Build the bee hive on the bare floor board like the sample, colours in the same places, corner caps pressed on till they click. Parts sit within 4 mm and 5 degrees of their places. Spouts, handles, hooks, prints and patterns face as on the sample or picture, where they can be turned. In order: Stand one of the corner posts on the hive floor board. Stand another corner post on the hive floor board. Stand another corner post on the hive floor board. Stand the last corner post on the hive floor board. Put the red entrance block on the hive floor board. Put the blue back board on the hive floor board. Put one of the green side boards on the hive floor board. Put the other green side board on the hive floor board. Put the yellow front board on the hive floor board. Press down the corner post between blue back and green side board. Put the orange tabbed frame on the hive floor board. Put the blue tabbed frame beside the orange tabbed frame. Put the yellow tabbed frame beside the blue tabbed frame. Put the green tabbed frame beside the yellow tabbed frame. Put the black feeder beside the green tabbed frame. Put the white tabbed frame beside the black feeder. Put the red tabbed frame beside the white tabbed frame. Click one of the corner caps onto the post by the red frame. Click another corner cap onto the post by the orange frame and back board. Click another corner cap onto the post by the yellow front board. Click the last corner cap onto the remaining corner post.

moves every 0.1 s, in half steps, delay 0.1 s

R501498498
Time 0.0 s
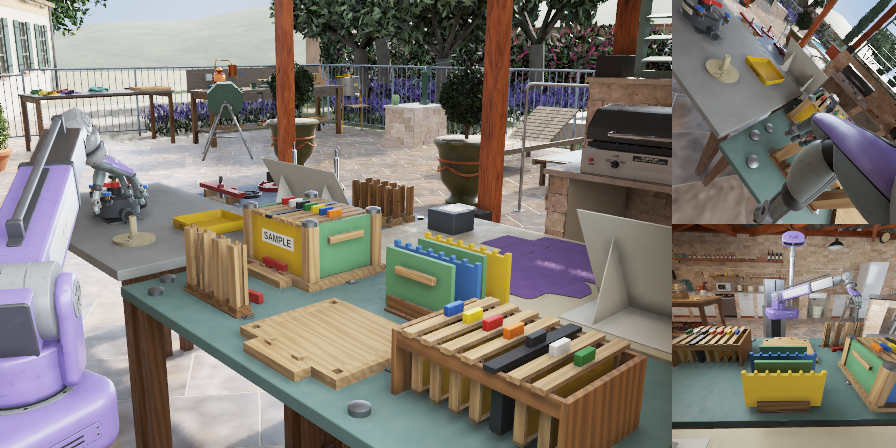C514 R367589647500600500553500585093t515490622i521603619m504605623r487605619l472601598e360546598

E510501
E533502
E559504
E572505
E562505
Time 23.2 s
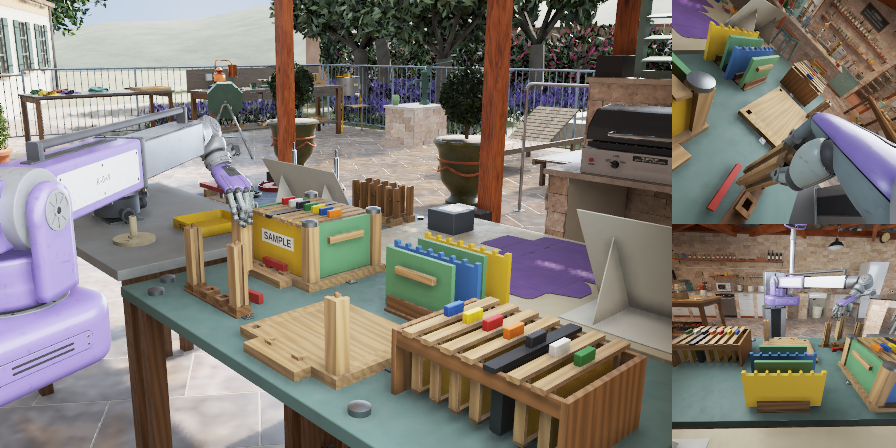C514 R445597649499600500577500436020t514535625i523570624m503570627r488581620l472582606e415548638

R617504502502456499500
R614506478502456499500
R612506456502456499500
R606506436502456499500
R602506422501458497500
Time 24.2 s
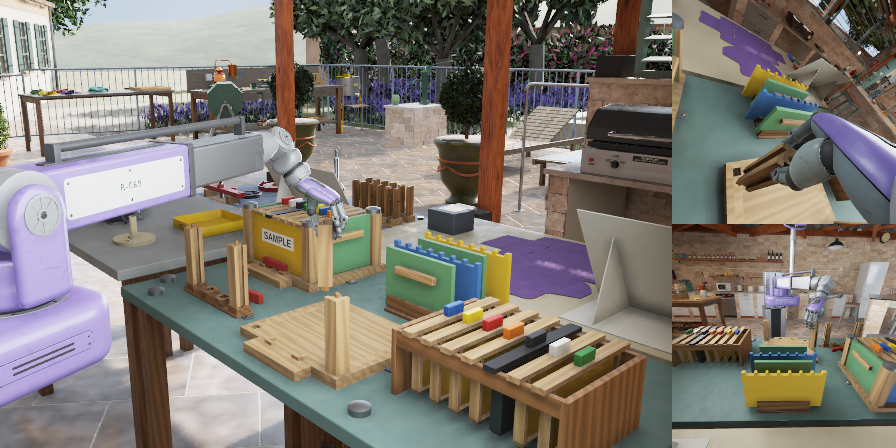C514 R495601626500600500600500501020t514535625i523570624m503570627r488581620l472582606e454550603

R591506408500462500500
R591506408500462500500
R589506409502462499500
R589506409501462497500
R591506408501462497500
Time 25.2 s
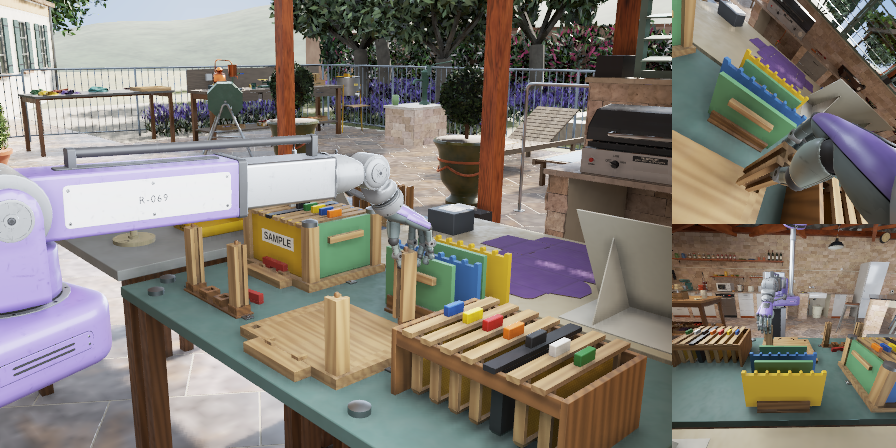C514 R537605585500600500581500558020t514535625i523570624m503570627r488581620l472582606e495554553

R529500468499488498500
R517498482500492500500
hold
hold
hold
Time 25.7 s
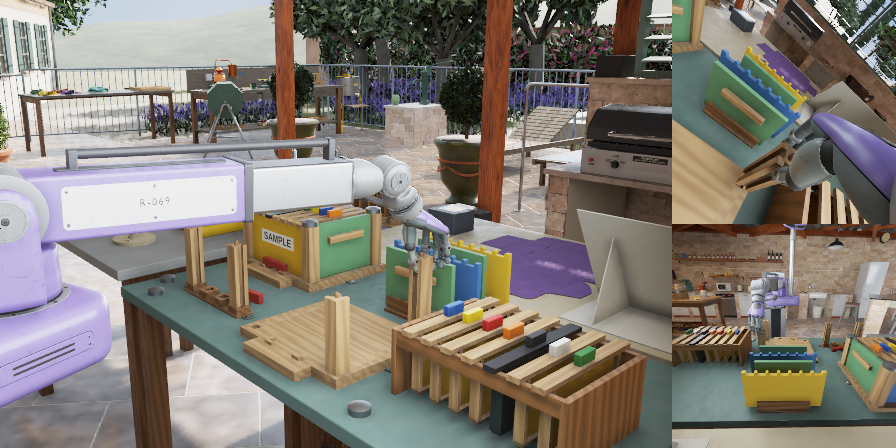C514 R543606580500600501576500565020t514535625i523570624m503570627r488581620l472582606e503555545

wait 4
R497500499
hold
hold
hold
R497508499
R497518499497500499500
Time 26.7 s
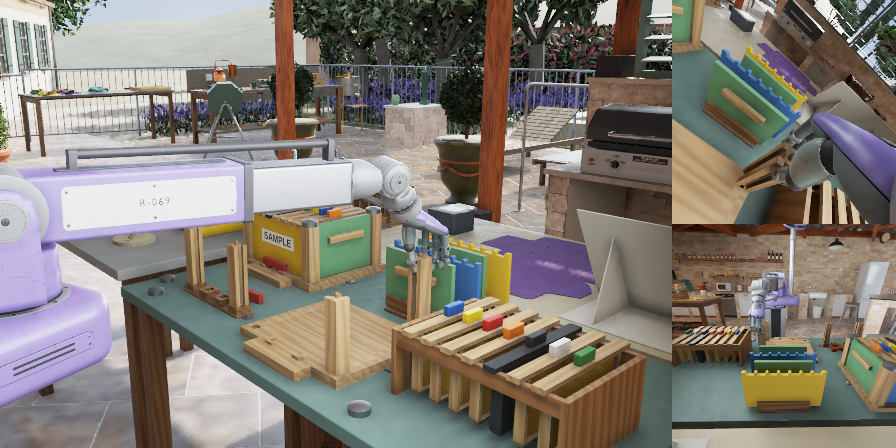C514 R543606580500600500576500565020t514535625i523570624m503570627r488581620l472582606e503555545

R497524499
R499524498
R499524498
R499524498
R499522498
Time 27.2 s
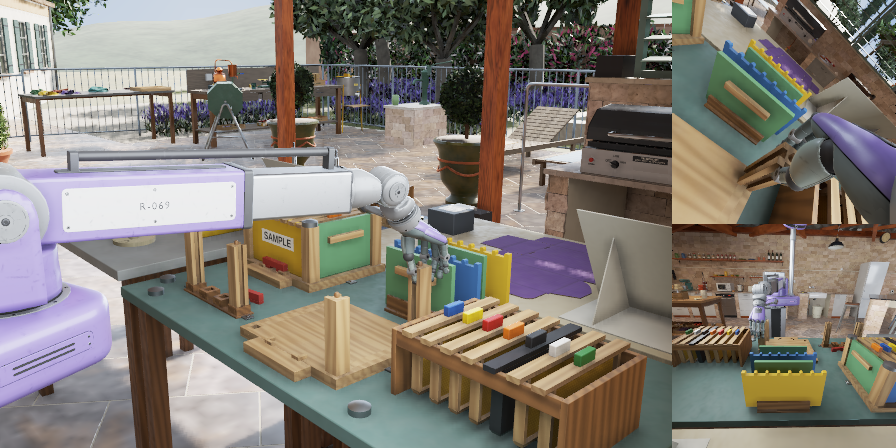C514 R543612580500600499576500565020t513535625i523570624m502570627r488581620l472582606e503559546

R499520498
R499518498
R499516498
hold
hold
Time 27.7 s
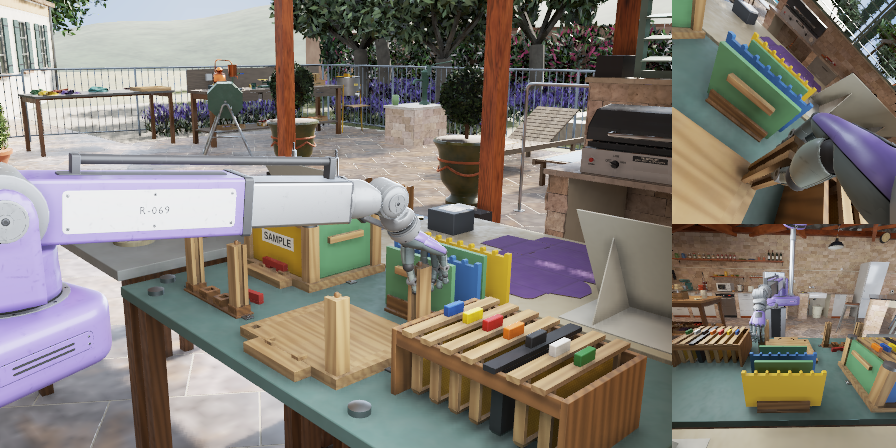C514 R543617580500600499576500565020t513535625i523570624m502570627r488581620l472582606e503564546

hold
Rt501494500i500499500m500501500
Rt503474500i501513500m499513500
Rt507471498i500517500m500515499
Rt510477497m500514499
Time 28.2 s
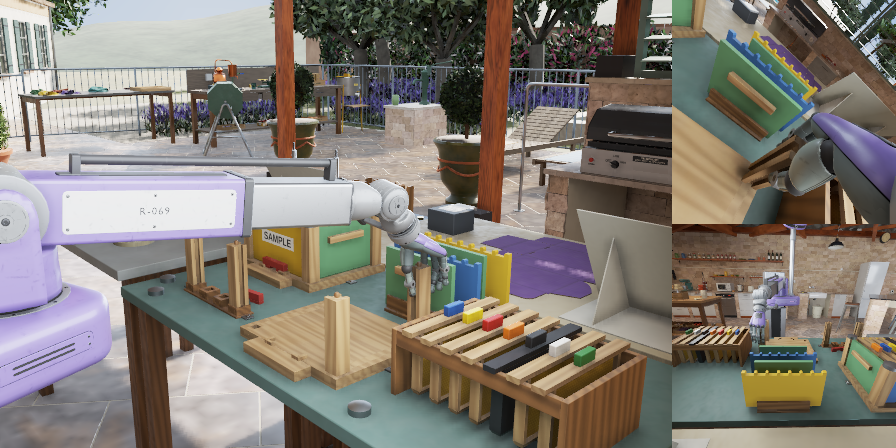C514 R543617580500600499576500565039t515522625i523576624m502577627r488581620l472582606e503564546

Rt502494497i499502500m501502498
Rt496502499i498496500m501496498
Rt494505500i499496500m501495498
Rt496504500i499498500m501497498
Rt498503499i499498499
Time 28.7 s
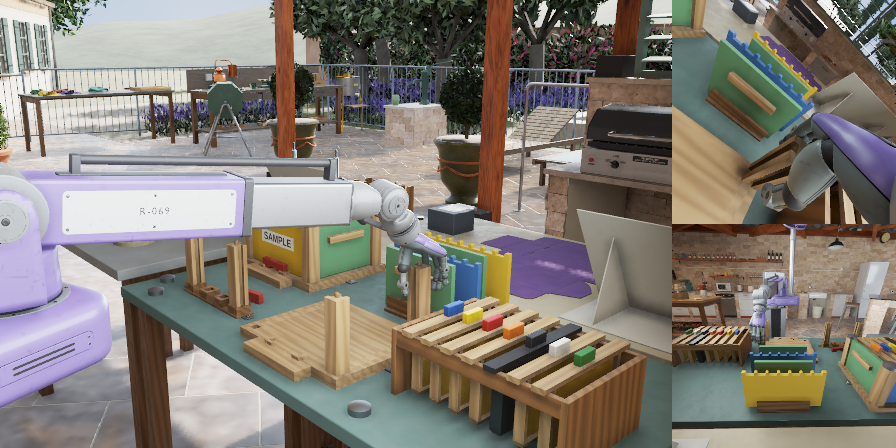C514 R543617580500600499576500565054t516512623i522581623m503581624r488581620l472582606e503564546

Rt499502500
hold
Rt500501500
hold
R500492500
R500480500
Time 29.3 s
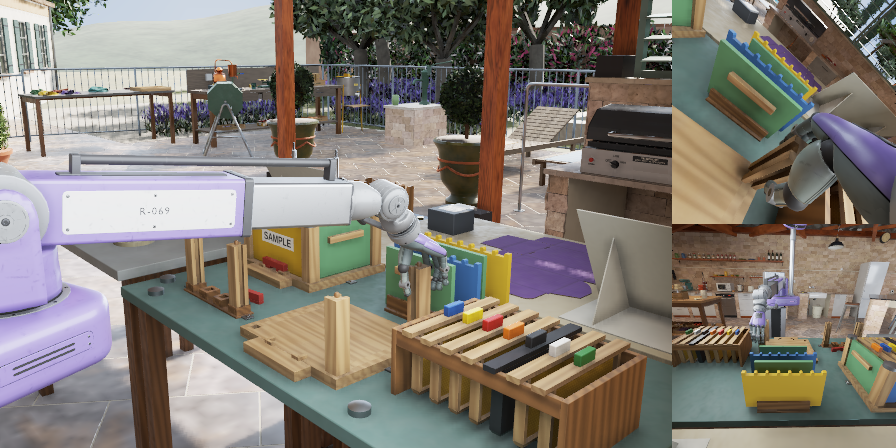C514 R543617580500600499576500565050t515515622i521580623m504580623r488581620l472582606e503564546

R499458498
R497434499
R484416505500494500500
R463408516500484500500
R437422528500474500500
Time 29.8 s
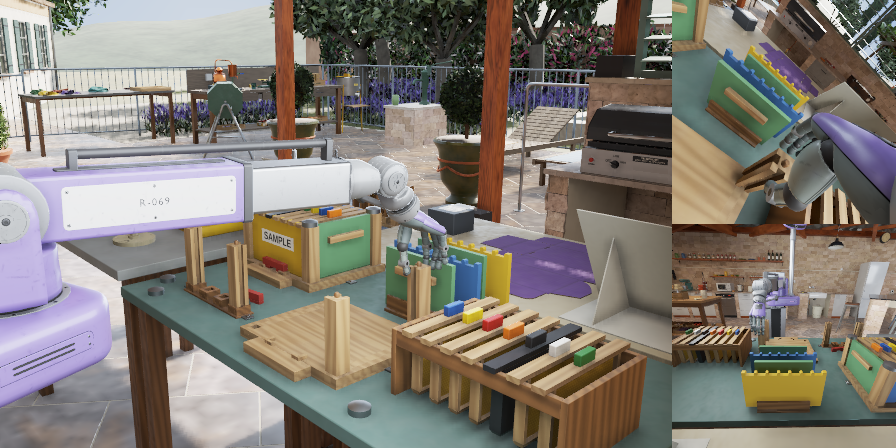C514 R541604581500600499574500567050t515515622i521580623m504580623r488581620l472582606e502555546

R417452538502466499500
R407480544500460500500
R402496547501458502500
R402500547501458502500
R401504545501458502500
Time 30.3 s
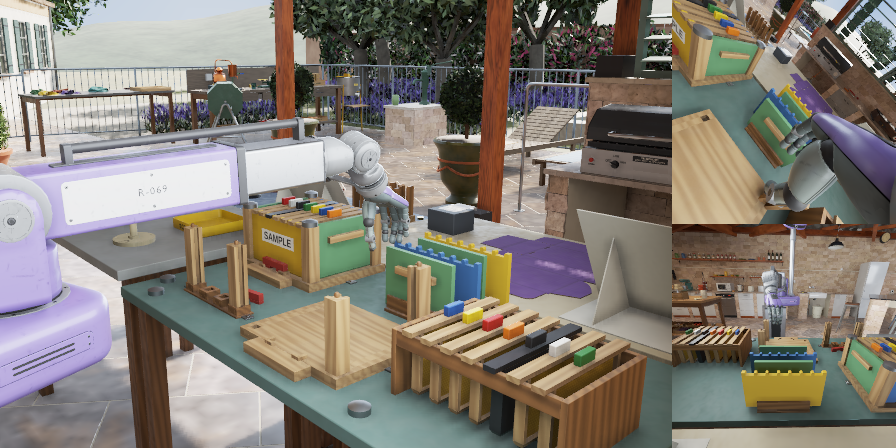C514 R521595591501600499551500586050t515515622i521580623m504580623r488581620l472582606e490546549

R403502544501458502500
R401504545501458502500
R401504545501458502500
R403504544501458502500
R402502547501458502500
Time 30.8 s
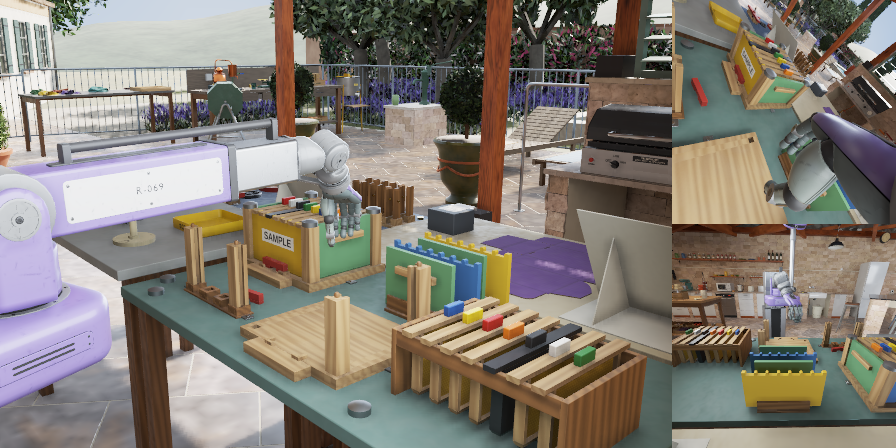C514 R497596602501600500519500598050t515515622i521580623m504580623r488581620l472582606e478546556

R402502547501458502500
R400502548499458503500
R401504545499458503500
R401502545501458502500
R404502546501458502500
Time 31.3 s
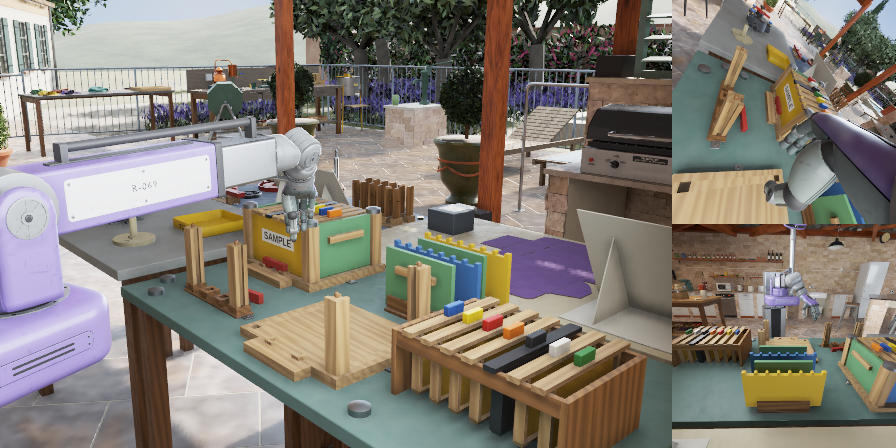C514 R473597613501600500484500599050t515515622i521580623m504580623r488581620l472582606e466547566

R402502547501456502500
R402504547501458502500
R407504544501460502500
R417506538499464503500
R434510530499468503500
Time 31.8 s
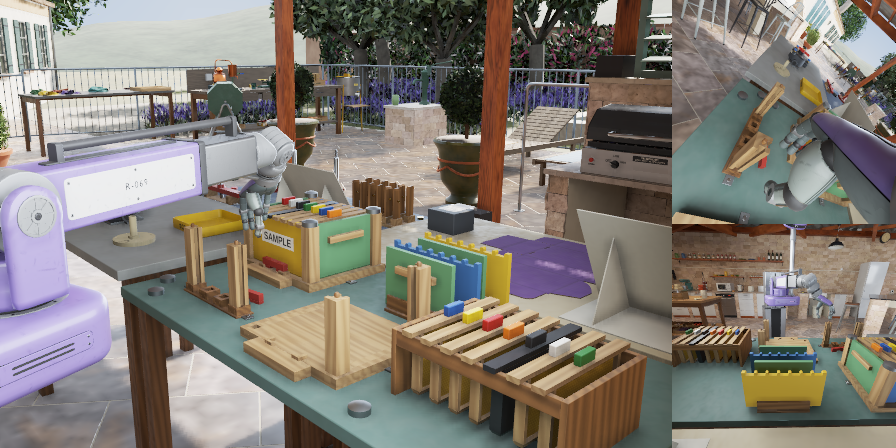C514 R450598625500600500451500587050t515515622i521580623m504580623r488581620l472582606e454548579

R451514524501472502500
R469514515501480502500
R484514505500486500500
R493512500500492500500
hold
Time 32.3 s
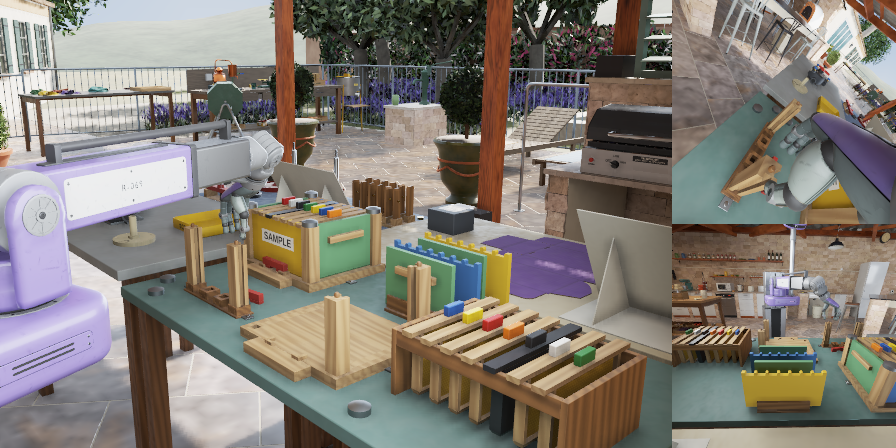C514 R441601629500600500436500577050t515515622i521580623m504580623r488581620l472582606e449551588

hold
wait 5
R502498496
hold
hold
hold
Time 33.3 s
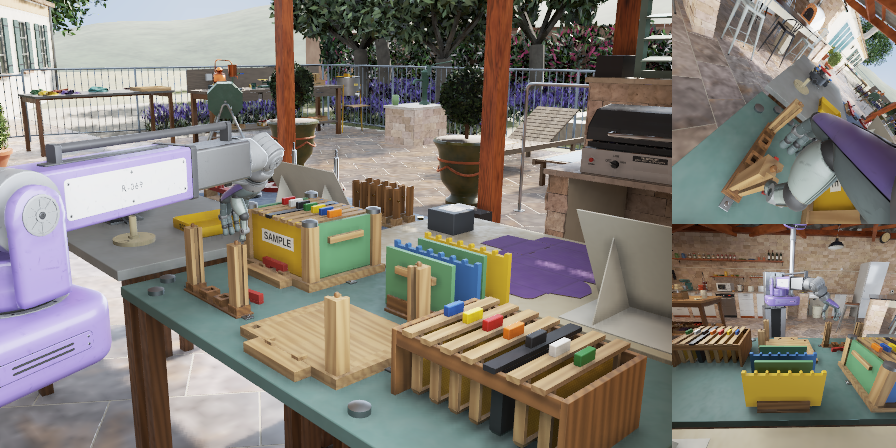C514 R441602629500600500435500576050t515515622i521580623m504580623r488581620l472582606e450551588

R502506499
R502518499
R502534499
R502542499
R502540499
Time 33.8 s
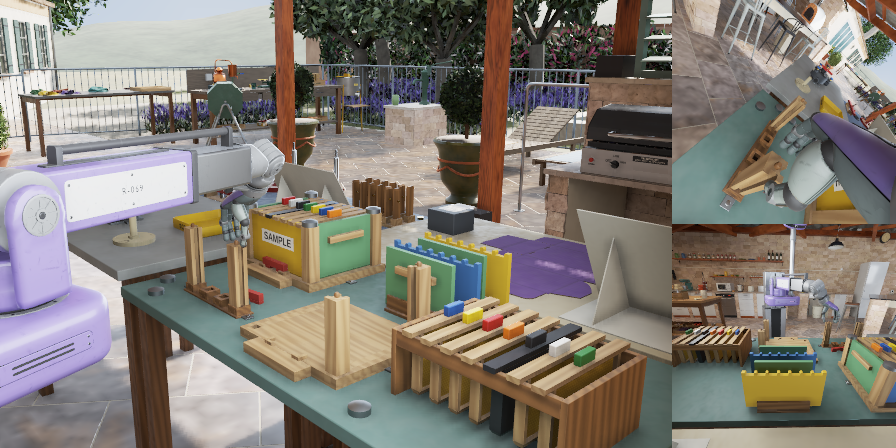C514 R441607629500600500435500576050t515515622i521580623m504580623r488581620l472582606e450554588

R502532499
R501524497
R499518498
R499508498
hold
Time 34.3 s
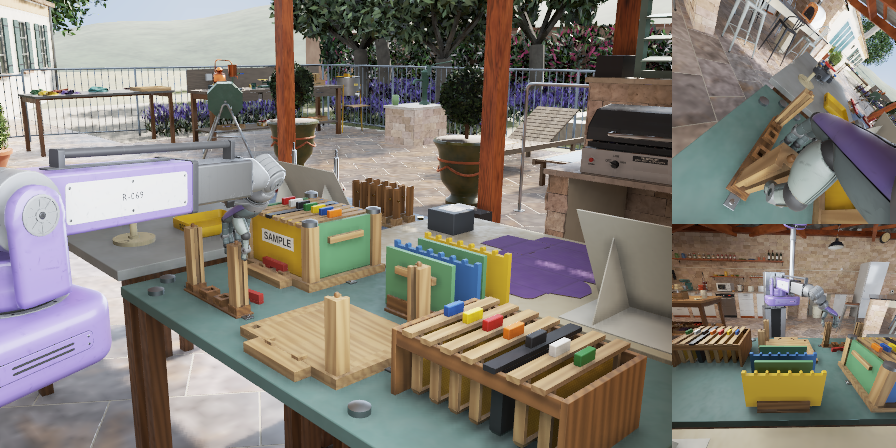C514 R441614629500600500435500576050t515515622i521580623m504580623r488581620l472582606e450561589

hold
hold
Rt500515500i501489501m500485500
Rt501529498i502489501m500486501
Ri501488500m500486500
Rt501521497i499483497m500484497
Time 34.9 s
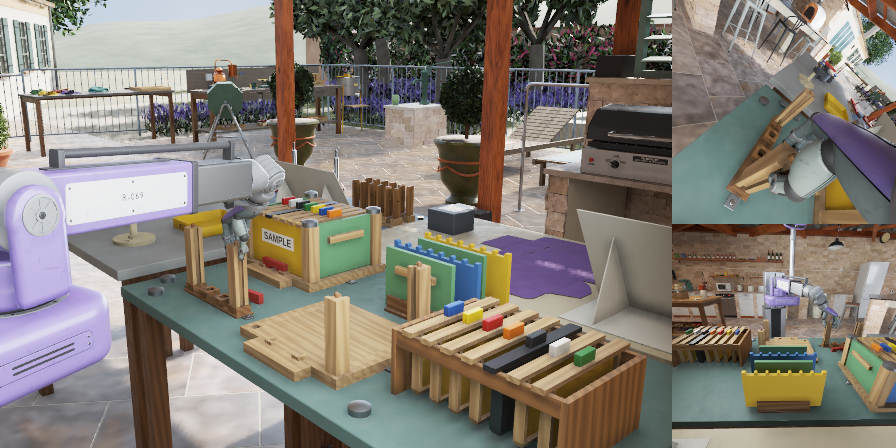C514 R441614629500600500435500576023t515531622i522570624m504569624r488581620l472582606e450562589

Rt502526492i499481496m501483496
Rt504536485m501482495
Rt505544480m501481494
Rt504546477m501480493
Rt504547475
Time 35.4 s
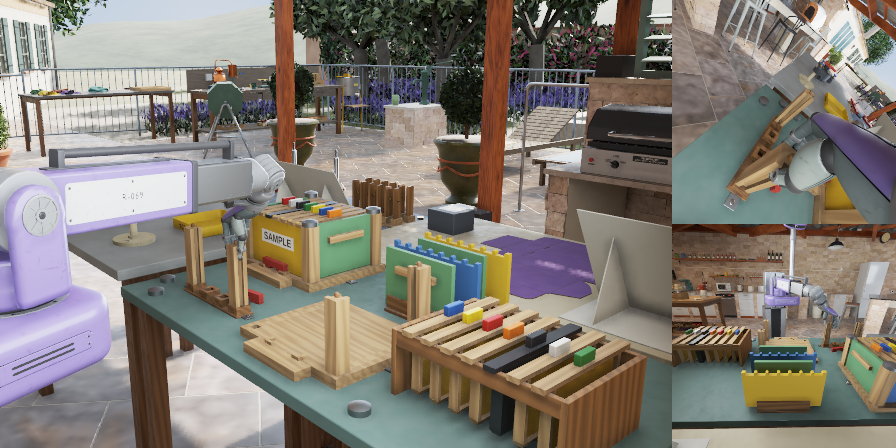C514 R441614629500600500435500576020t515534624i523569624m503568626r488581620l472582606e450561589

Rt503547475
hold
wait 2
R500490500
R502474496
R507452481
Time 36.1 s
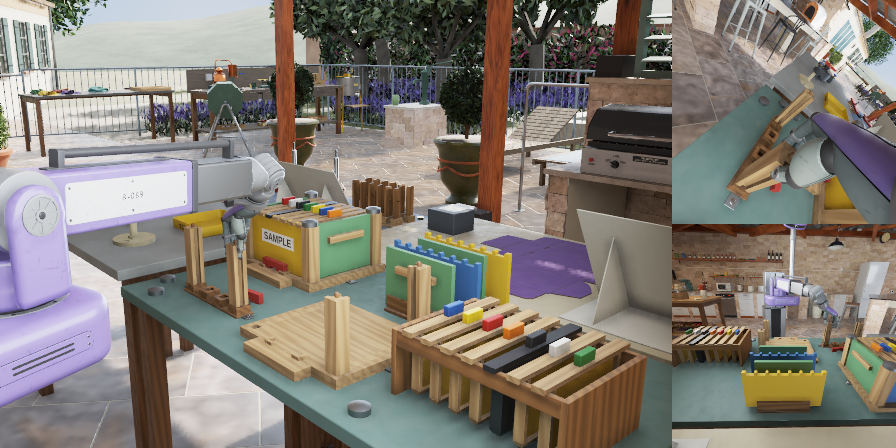C514 R441613629500600500435500576020t514536625i523571624m503571627r488581620l472582606e450561589

R518444461
R530460427
R543484402
R545500391
R544504397
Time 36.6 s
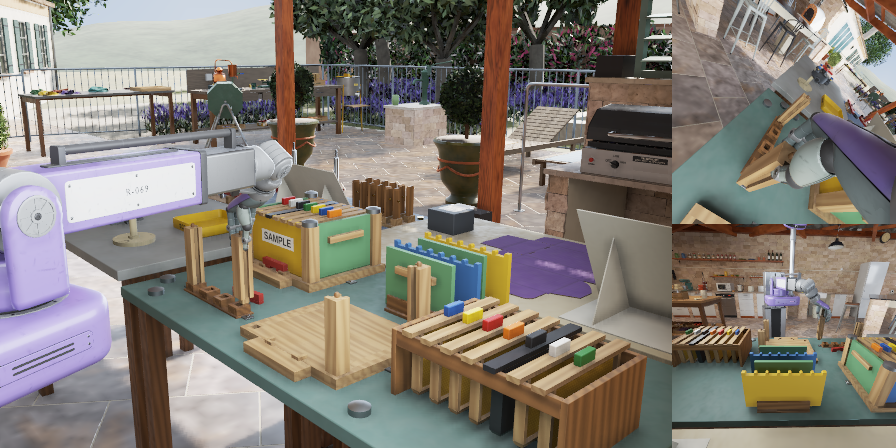C514 R447605615500600501435499576020t514537625i523571624m503571627r488581620l472582606e454554577

R536504411
R529504430
R522502448
R515500467
hold
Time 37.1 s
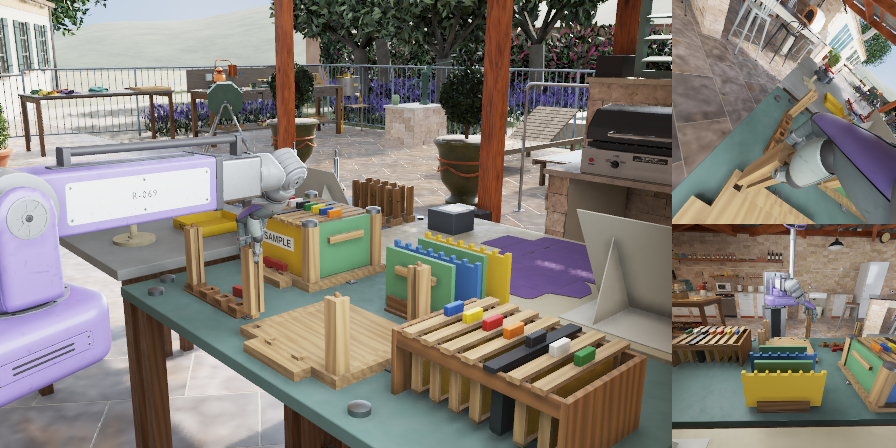C514 R455606597500600501435499576020t514537625i523571624m503571627r488581620l472582606e459555560

R503498493
hold
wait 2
R499508498500498500500
R501520497
R501526497502498499500
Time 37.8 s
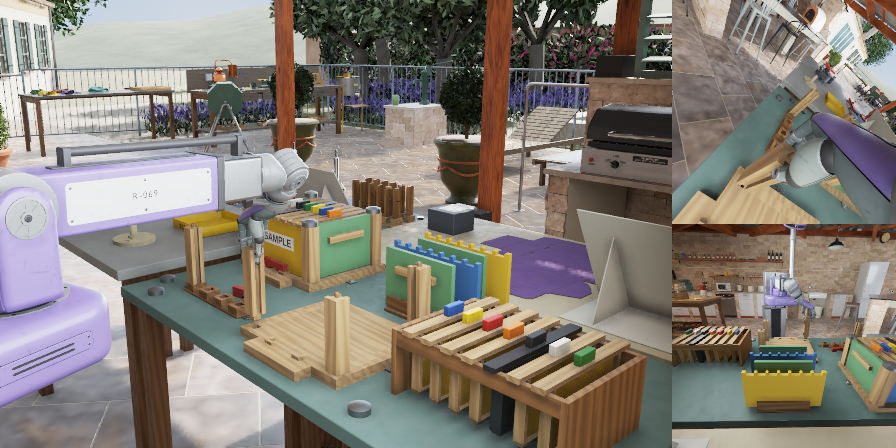C514 R455606596500600500435500576020t514537625i523571624m503571627r488581620l472582606e460555558

R501526497502498499500
R499524498
R499524498
R501524497
R502528499
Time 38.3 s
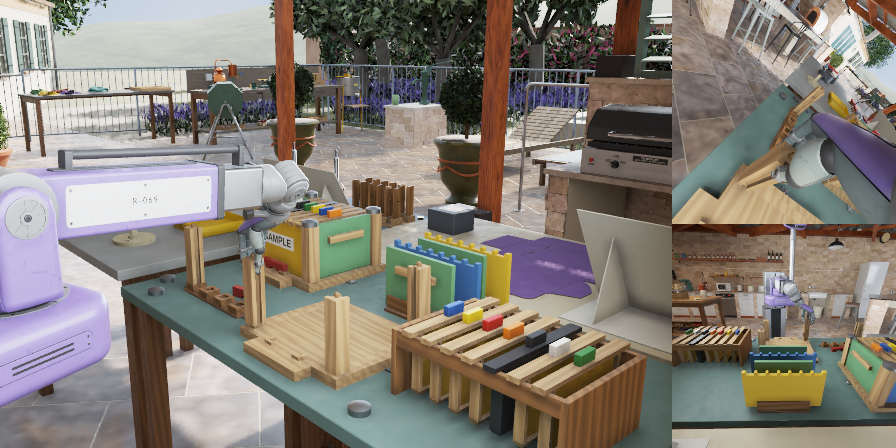C514 R455612596500600501434499575020t514537625i523572624m503571627r488581620l472582606e460560558

R502530499
R500528500
R502522499
hold
hold
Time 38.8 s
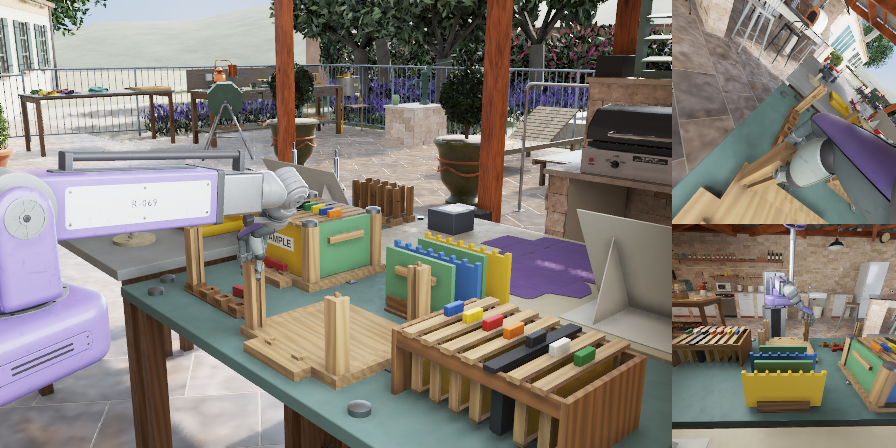C514 R455615596500600501434499575020t513537625i523572624m503571627r488581620l472582606e460562558

Rt501495500i500501500m500496499
Rt503474500i501510500m500511500
Rt507468498i500515499m500515499
Rt510472497i500513499m501514498
R499498498t503491497i499501500m501503498
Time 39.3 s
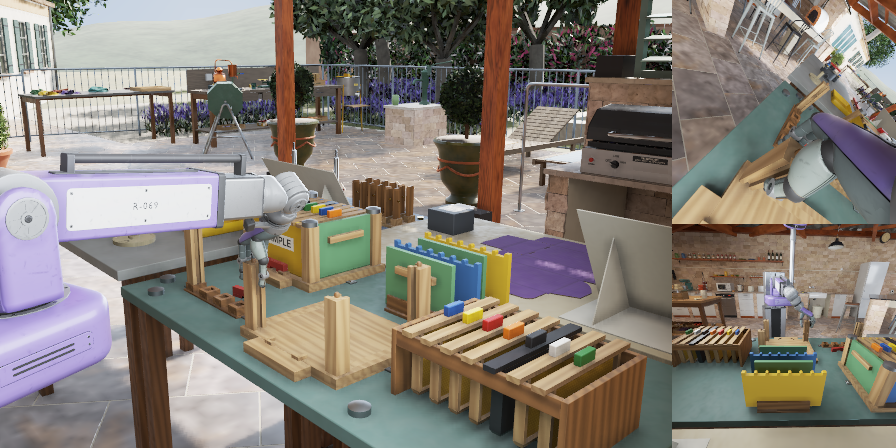C514 R455617596500600501434500575055t518513624i523583624m503583627r488581620l472582606e460564558

Rt497502499i498495500m501496498
Rt494506500m500495498
Rt496505500
Rt498504500
hold
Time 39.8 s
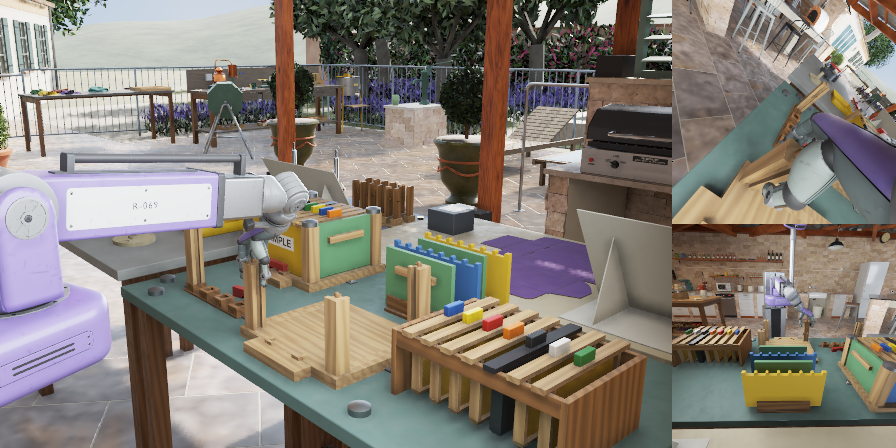C514 R455617596500600501434500575053t516513622i521580623m503581624r488581620l472582606e460564558

Rm501500499
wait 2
R501486497
R499470498
R500444500
R494424506
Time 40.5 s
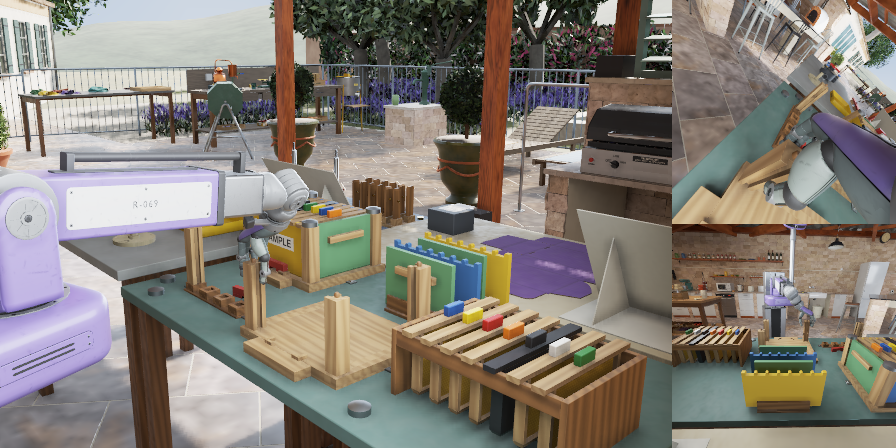C514 R455615596500600501434500575051t515515623i521580623m504580623r488581620l472582606e460562558

R479424530504500500500
R457440560511500498500
R442464584512500497500
R435484595514500496500
R432498599514500496500
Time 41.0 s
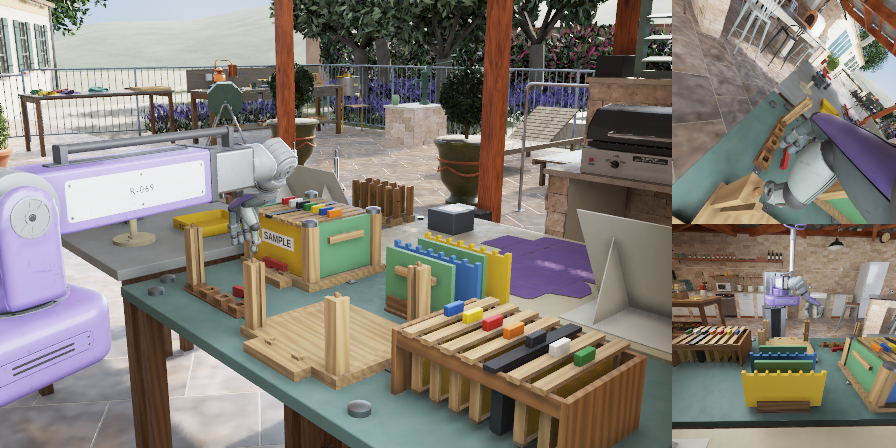C514 R449600606502600505434497575051t515515623i521580623m504580623r488581620l472582606e454550565

R431502600515502498500
R431502600513502499500
R431500600513500499500
R432500599511500498500
R432500602509500499500
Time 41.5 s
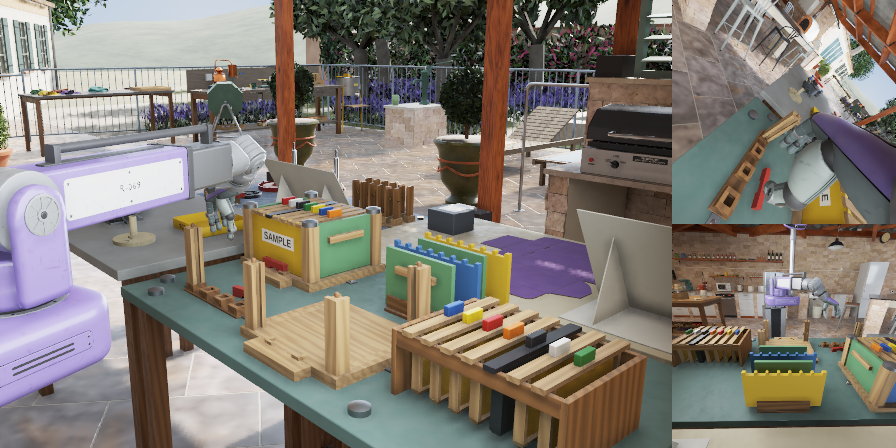C514 R432600631504599515434491575051t515515623i521580623m504581623r488581620l472582606e440552582

R433500601506500501500
R433500601505500504500
R432500602
R432500599502500503500
R446502583490500504500
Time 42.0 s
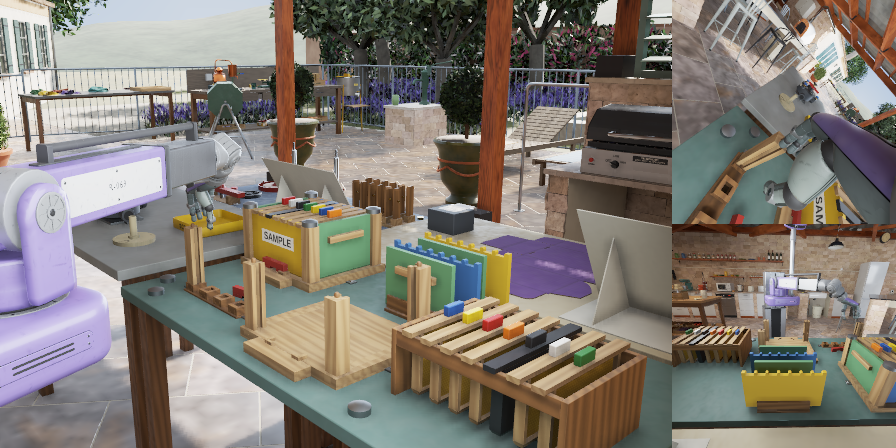C514 R415600656503598519434488574051t515515623i521580623m504581623r488581620l472582606e427553604

R459502563482502504500
R480502536477502505500
R492502514479500504500
R501502502485500502500
R502500499489500502500
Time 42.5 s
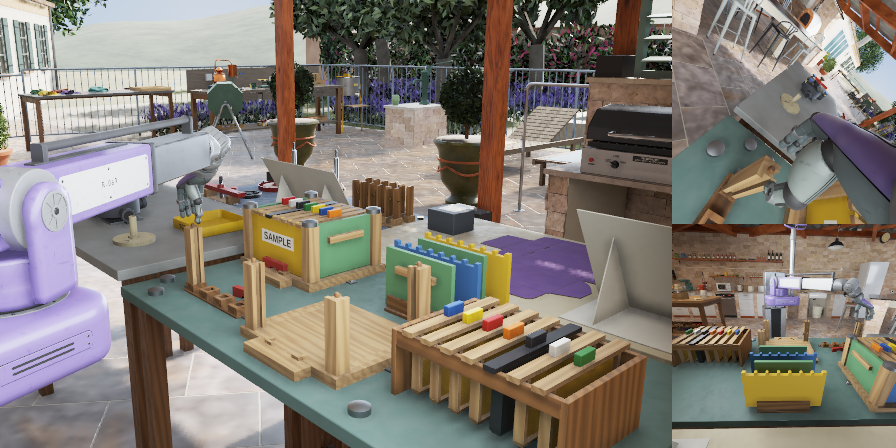C514 R407601670501600505435497576051t515515623i521580623m504581623r488581620l472582606e422552624

R501498497
hold
hold
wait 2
R501508497
R501518497
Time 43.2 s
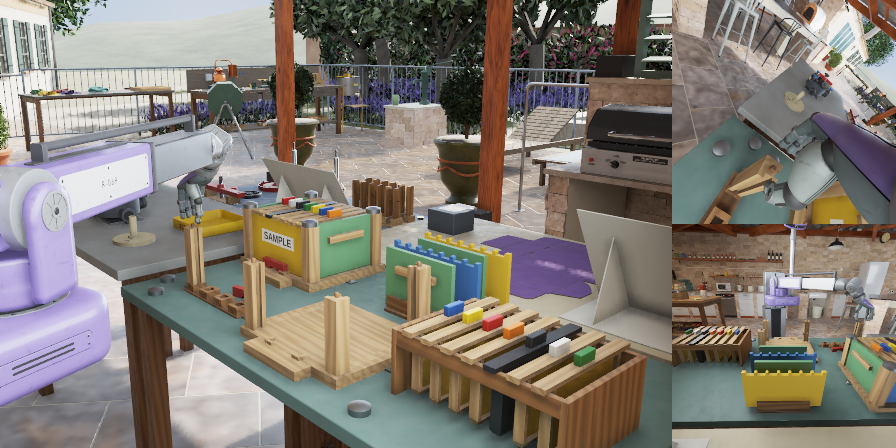C514 R407602669500600500435500576051t515515623i521580623m504581623r488581620l472582606e422551626

R501534497
R502542499
R501542497
R501532497
R501522497
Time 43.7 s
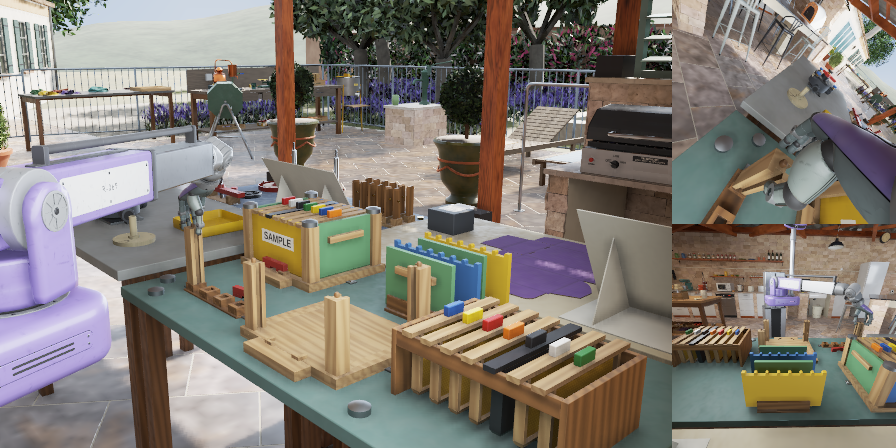C514 R407610670500600500435500576051t515515623i521580623m504581623r488581620l472582606e422558626

R501516497
R501510497
hold
hold
hold
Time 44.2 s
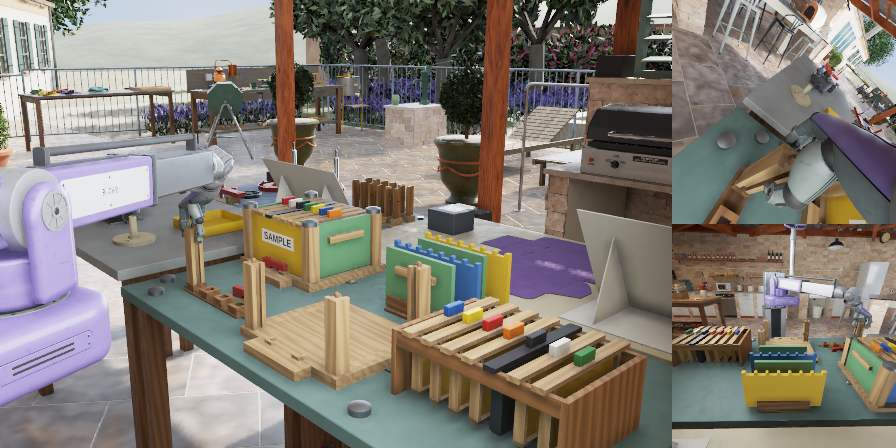C514 R407614669500600500435500576051t515515623i521580623m504581623r488581620l472582606e422562626

Rt500514499i500486499m500486500
Rt501529498i501485500m499488502
Ri500486499m499487501
Rt501522497i500486498m500485499
Rt502527492i499483497m500484497
Rt504537484m501482496
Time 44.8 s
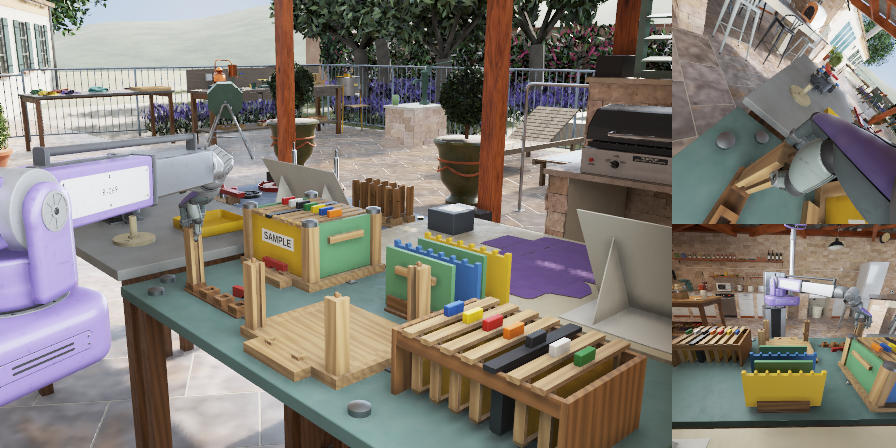C514 R407614669500600500435500576022t515532624i522569623m503569625r488581620l472582606e422562626

Rt505543480i498480495m501482495
Rt505545478i498479494
Rt505547476
Rt505547476
hold
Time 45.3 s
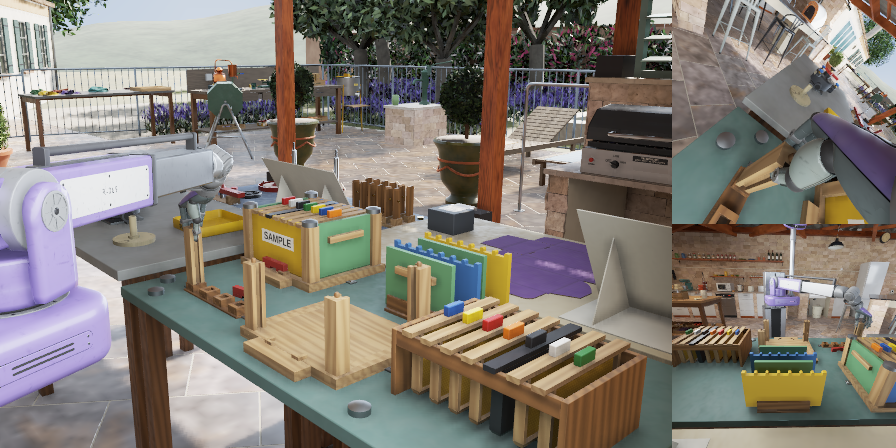C514 R407614669500600500435500576020t514535625i522569624m503569627r488581620l472582606e422562626

hold
R501502497500500500500
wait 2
R500488500
R502472499
R507442496501504502500
R519422488501510502500
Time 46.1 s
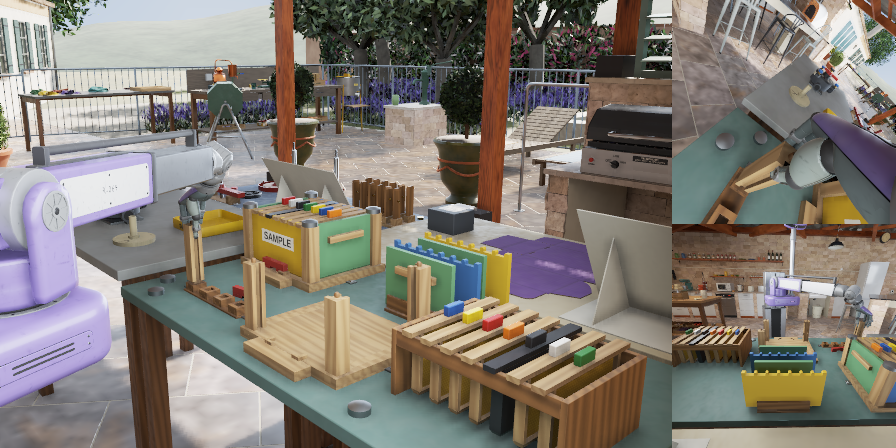C514 R407611670501600500435501576020t514535625i522570624m503570627r488581620l472582606e422560626

R544422480500522500500
R568444469500534500500
R582472465500540500500
R587494462500542500500
R587504462500544500500
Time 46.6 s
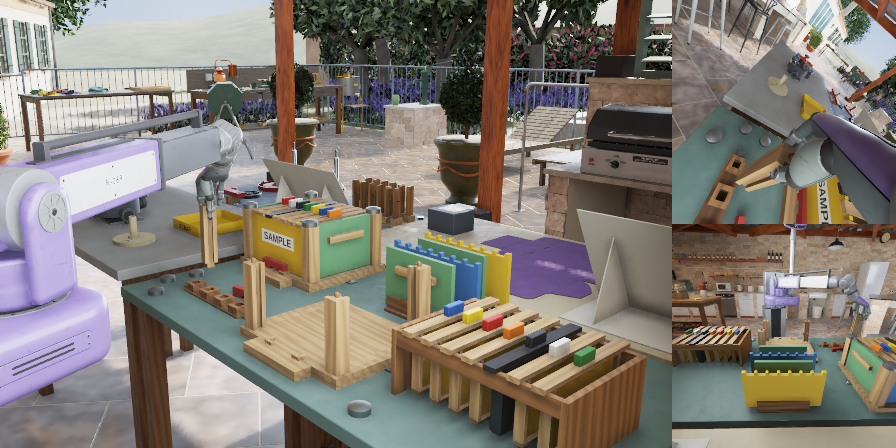C514 R420598664500600500454500589020t515536625i521571624m503570628r488581620l472582606e428548618

R587506462502544499500
R585506463502544499500
R587506462499542498500
R589506461499544498500
R587506462499542498500
